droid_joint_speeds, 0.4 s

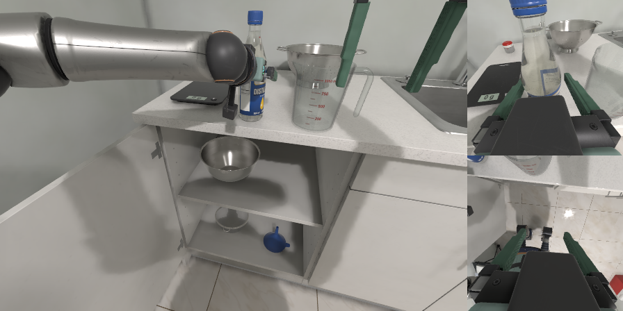R joints 141 0 -123 35 -36 115 -148, 465 -94 1068, 0 0 -100, 0 -100 0, 80. L joints 130 26 -116 92 55 -52 82, 651 107 1016, 94 -6 -33, -6 -100 0, 80. Torso joints 112. Camera 125 23 1149, 79 21 -58, 26 -97 0

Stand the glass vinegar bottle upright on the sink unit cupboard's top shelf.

[0.00, 0.00, 0.00, 0.00, 0.00, 0.00, 0.00, 0.00, 0.00, -0.01, 0.00, 0.00, 0.00, -0.01, 0.01, 0.67, 0.000]
